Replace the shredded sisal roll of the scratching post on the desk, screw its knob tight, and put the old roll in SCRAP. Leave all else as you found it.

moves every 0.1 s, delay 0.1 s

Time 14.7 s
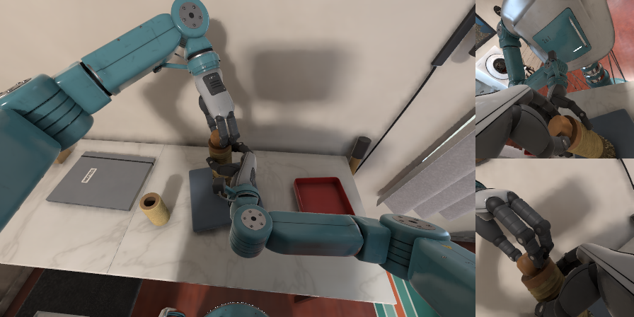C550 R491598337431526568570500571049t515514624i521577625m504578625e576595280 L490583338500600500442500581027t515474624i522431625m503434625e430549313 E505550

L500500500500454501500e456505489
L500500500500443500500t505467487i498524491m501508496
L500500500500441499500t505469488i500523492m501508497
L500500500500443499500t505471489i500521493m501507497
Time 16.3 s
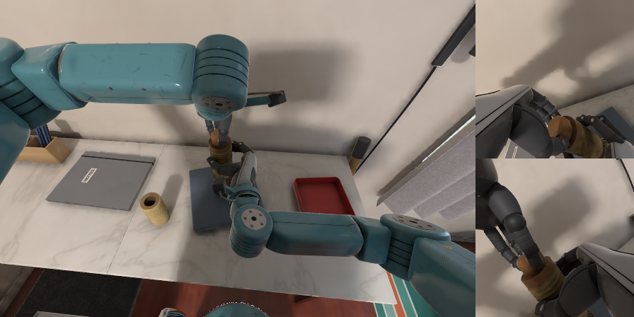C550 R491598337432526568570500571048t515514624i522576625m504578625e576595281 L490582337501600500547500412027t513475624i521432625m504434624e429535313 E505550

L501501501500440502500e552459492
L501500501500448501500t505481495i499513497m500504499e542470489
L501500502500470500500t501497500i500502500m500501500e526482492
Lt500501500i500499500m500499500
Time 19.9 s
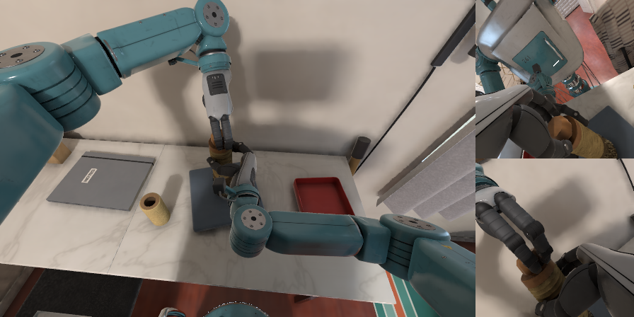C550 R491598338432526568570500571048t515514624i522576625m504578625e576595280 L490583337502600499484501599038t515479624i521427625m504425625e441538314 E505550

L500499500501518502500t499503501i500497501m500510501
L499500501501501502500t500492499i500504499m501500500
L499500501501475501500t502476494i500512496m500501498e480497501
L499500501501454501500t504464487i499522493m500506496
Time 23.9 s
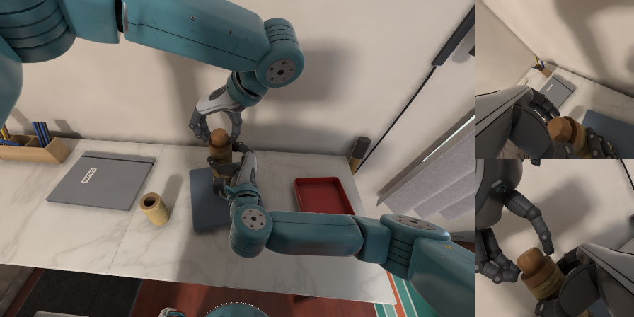C550 R491598337431526568570500571048t515514624i521576625m504578625e576595280 L490582338500600500594500466047t515485624i521423625m504423625e450510307 E505550

L500500499500561499500e454490495
Rt502540488 L500500499500561499500
L500500499500561500500e444502492
L500500500500560500500
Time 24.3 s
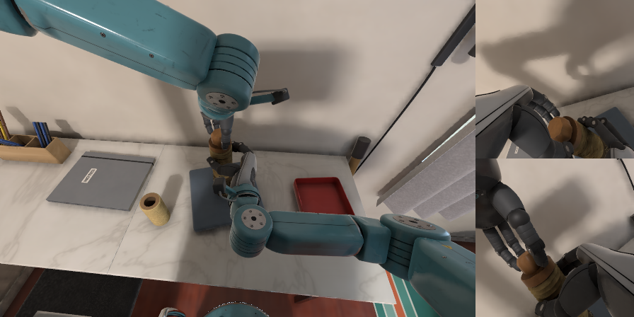C550 R491598338431526568570500571048t515515624i521576625m504578625e576595281 L490583338500600500533500406045t515483624i521423625m504423625e432506305 E505550

L500500500500558500500e448512489
L499500500499551499500
L499500501499545499500e472506490
L500500502499541499500
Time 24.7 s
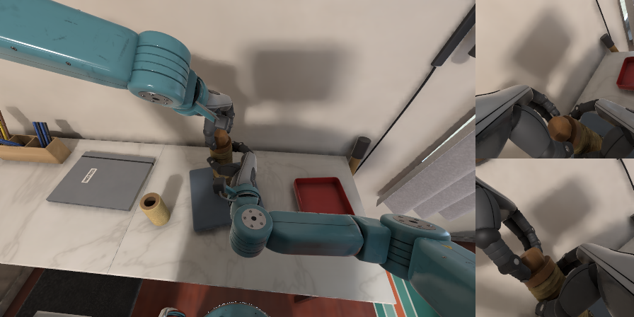C550 R491598338432526568570500571048t515515624i521576625m504578625e576595281 L491583337499600500452499412045t515483624i521423625m504423625e411510301 E505550

L501499502500538499500
L500500501500536499500e485535506
Re501501500 L500500501500537500500e487549510
L499501501500541500500e496555513
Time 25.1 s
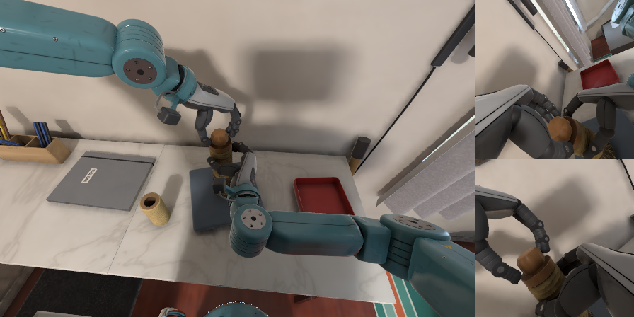C550 R491598338431526568570500571048t515515624i521576625m504578625e576595281 L491582337500600500412500453045t515483624i521423625m504423625e404517300 E505550

L499500501500546500500
L500501500500551500500
L501500500500556500500
L501500500500560500500
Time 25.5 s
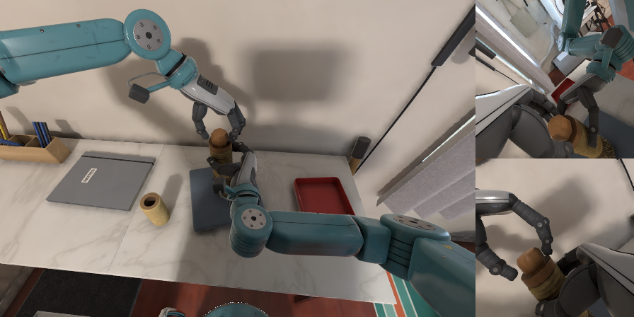C550 R491598338432526568570500571048t515515624i521576625m504578625e576595280 L490582338500600500401500516045t515483624i521423625m504423625e408535306 E505550

L501500500500561500500
L501501499501562501500e562498513
L501501499501562501500t500492499i500505499m501503499
L501499500501556502500t500499500i500502500m500502500e556487501
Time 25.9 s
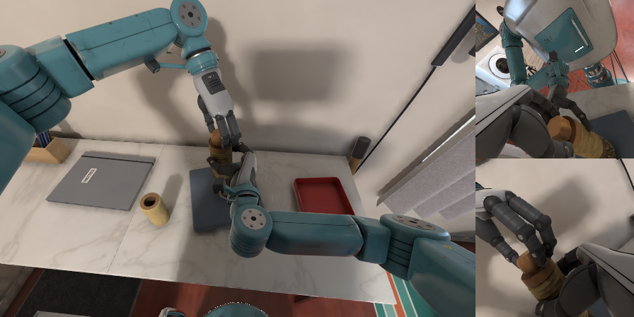C550 R491598337432526568570500571048t515515624i521576625m504578625e576595280 L490582337501600499450501587045t515483624i521423625m504423625e430539313 E505550

L500499500501543502500t500494500i500506500m500507500e542482499
L499499501502528502500t500499501i500510501m500511501e525482497
L500499501502514501500t500502500i500511500m500512500
L500499501501494501500t500494499i500502499m500499499
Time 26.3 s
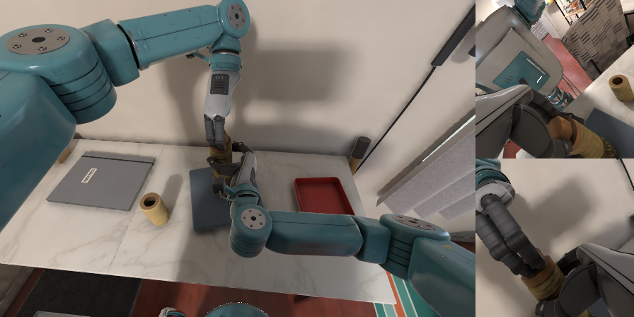C550 R491598338432526568570500571048t515515624i521576625m504578625e576595280 L490582337501600499512501599035t515479624i521429625m504430625e448534314 E505550

L500500501501468501500t501479495i499509496m500501497
L499500501501449501500t503465489i499518493m501505496e454497500
L499500500500442500500t504465487i499522492m501509496
L500499500500441500500t505464486i499526491m501513496e440495491
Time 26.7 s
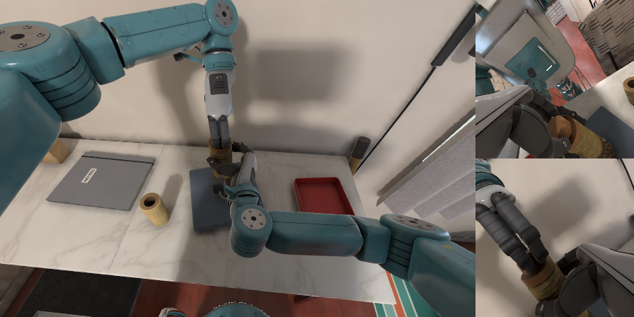C550 R491598337431526568570500571048t515515624i521576625m504578625e576595280 L490582338500600501475499597029t514476624i521431625m504432624e439533314 E505550

L500499500500441500500t506464486m500513496
L500499500500441499500e446487482
L500500500500441499500
L500500500500444499500e465474479
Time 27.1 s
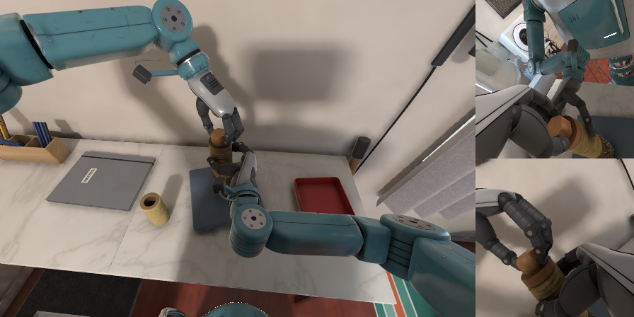C550 R491598338431526568570500571048t515515624i521576625m504578625e576595280 L490582338499600500411499545028t514475624i523432625m504433624e415530309 E505550

L500500500500452499500
L500500500501458499500t506465486i497524491m501510496
L500500500501462499500t507466487i497523492m501510497e507453484
L500500500500466499500t506467488m501509497
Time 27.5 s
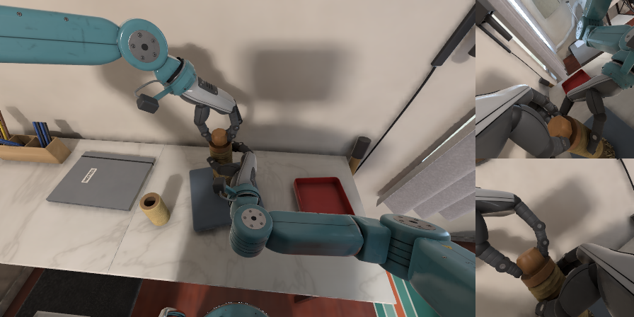C550 R491598338432526568570500571048t515515624i521576625m504578625e576595281 L490582338499600500403499474028t514475624i523432625m504433624e405518301 E505550

L500500500499470500500i499523492
L500500500499471500500t504470490i499521493m500508498e519473492
L500500499500467500500t503474492i499519494m500506498e509495501
L500500499500461500500t503473491e504512510
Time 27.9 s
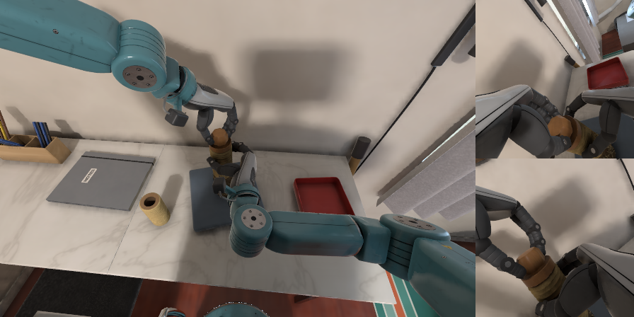C550 R491598338431526568570500571048t515515624i521576625m504578625e576595281 L490582338500600500425500434028t516475624i522431625m504434624e413500296 E505550

L500500500500455500500t503470489i499522492m501508496
L501500500500449500500m501508497
L501500501500445500500t503469489i499523492
L501500501500442500500t503467488m501509497e553494508
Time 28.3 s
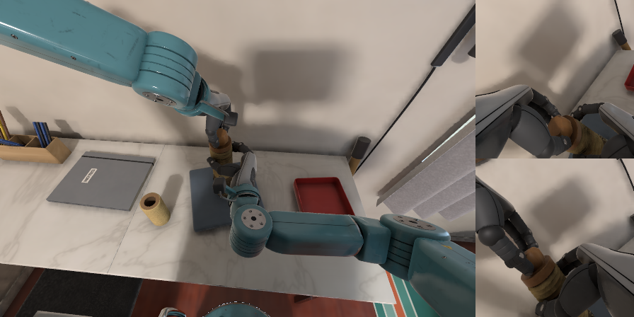C550 R491598338432526568570500571048t515515624i521576625m504578625e576595280 L490582337500600499479499402028t516475624i522431625m504434624e421502300 E505550

L501500501501441500500t504466487i498523492e547511514
L500500501501441500500t504467487e540524517
L500500501500441500500t505467488i499522492m500508497
L500500501499441501500t504468488e541514505
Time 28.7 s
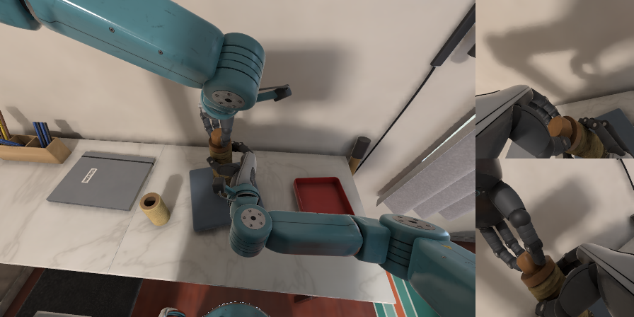C550 R491598338432526568570500571048t515515624i521576625m504578625e576595281 L490582338501600500560500420028t515476624i521432625m504434624e439505305 E505550

L500500501499444500500t503473492i499517495m500506498
L500500501500462500500t501490498i498507498m501502499
L500500500500484500500t501501500i499500500m501500500
Lt501501500i500499500m501499500
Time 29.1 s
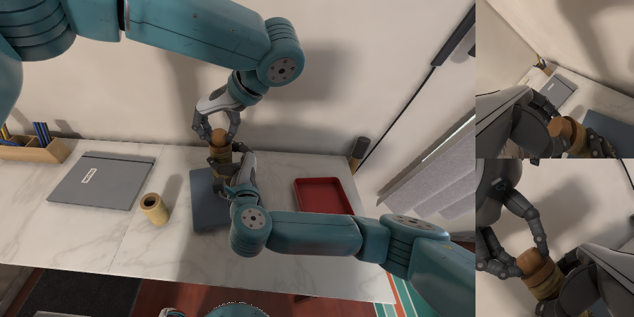C550 R491598338432526568570500571048t515515624i521576625m504578625e576595280 L490582338500600500598500481029t514476624i521432625m503434624e453511307 E505550

Lt501501500i500498500m500498500
Lt501501500i499497500m500498500
Lt501504500i499495500m500495500
Lt501507500i500492500m500492500
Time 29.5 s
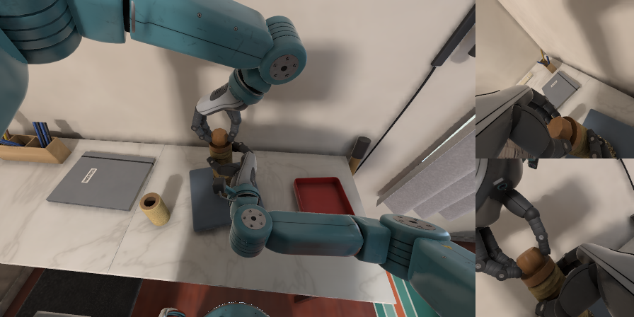C550 R491598338432526568570500571048t515515624i521576625m504578625e576595280 L490582337500600500599500484034t514479624i521429625m504431625e453511307 E505550

L500500500t501505500i501495500
Lt500502500m500495501
L500500500500511500500
L500500500500534500500e484485495
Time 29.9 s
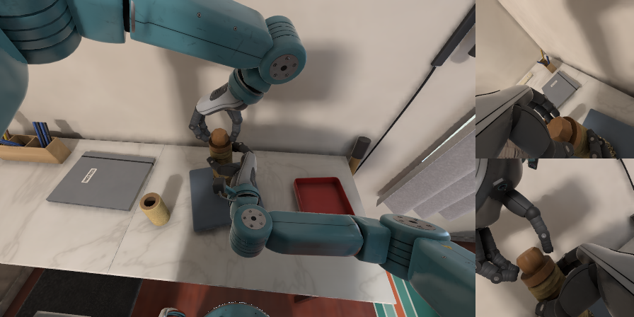C550 R491598338432526568570500571048t515515624i521576625m504578625e576595280 L490582338500600500598500482046t515484624i521423625m504423625e453511307 E505550

L500500500500553500500
L500500500500560500500
L500499500500561500500e452491495
L500499500500561500500
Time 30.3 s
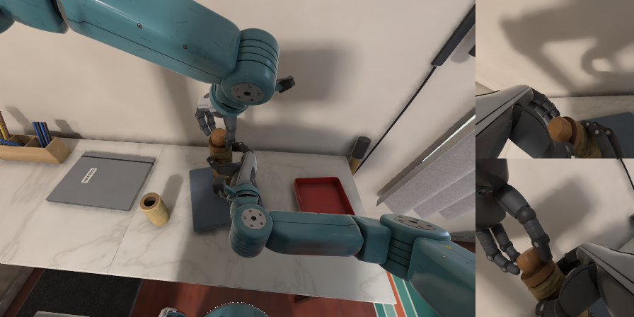C550 R491598338431526568570500571047t515515624i521576625m504578625e576595280 L490582338500600500559500419046t515484624i521423625m504423626e442506305 E505550

L500500499500560500500e444503492
L500500500499560499500
L499500500499557499500e449513489
L499500500500550499500e463509489
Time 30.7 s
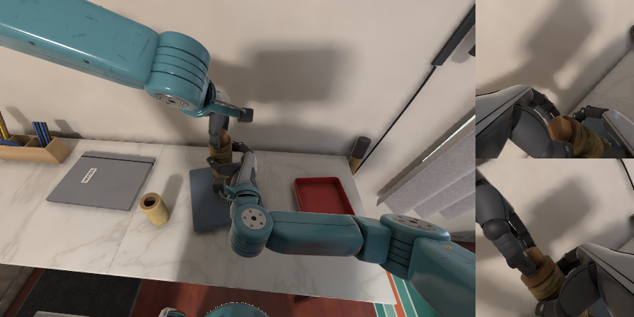C550 R491598337431526568570500571047t515515624i521576625m504578625e576595280 L491582337499600499474499403046t515484624i521423625m504423626e419507302 E505550

L499500501500544500500
L500500502500540500500e483509496
L500500502500538499500e484520501
L500499501500536499500e484538507
